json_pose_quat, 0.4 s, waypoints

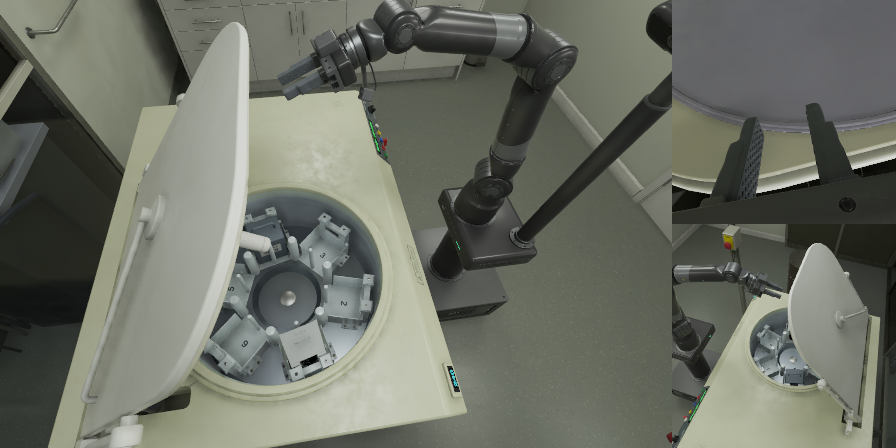R 698 79 1460, 92 15 -35, -16 99 0, 36. Camera 687 632 1832, -8 -53 -84, -99 14 1
{"arm": {"position": [0.698, 0.079, 1.460], "rotation": [0.568, -0.066, 0.819, 0.043], "gripper": 0.036}}

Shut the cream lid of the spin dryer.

{"arm": {"position": [0.732, 0.102, 1.578], "rotation": [0.647, -0.054, 0.759, 0.048]}}
